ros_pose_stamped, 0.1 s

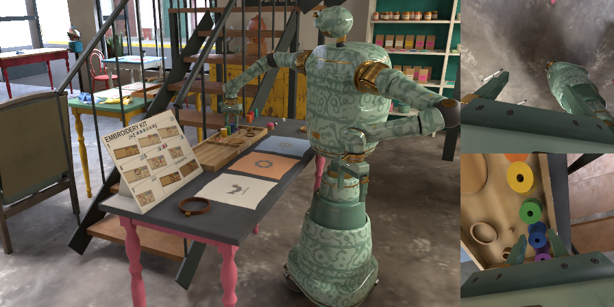R 332 -559 893, -1 -1 -100, 67 -74 0, 44. L 259 401 891, 0 0 -100, 0 -100 0, 110. Base. Camera 1123 1454 1520, -34 -88 -35, -93 37 -2
right_pose: {position: {x: 0.3324, y: -0.5586, z: 0.8932}, orientation: {x: 0.933, y: 0.359, z: -0.004, w: 0.002}}
right_gripper: {position: 0.0438}
left_pose: {position: {x: 0.2590, y: 0.4014, z: 0.8907}, orientation: {x: -1.000, y: 0.000, z: 0.000, w: 0.000}}
left_gripper: {position: 0.1100}
base: {forward: 0.0000, left: 0.0000, turn_left: 0.000}

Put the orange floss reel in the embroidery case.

right_pose: {position: {x: 0.3249, y: -0.5636, z: 0.9238}, orientation: {x: 0.936, y: 0.351, z: -0.004, w: 0.002}}
left_pose: {position: {x: 0.2587, y: 0.4016, z: 0.8908}, orientation: {x: -1.000, y: 0.000, z: 0.000, w: 0.000}}
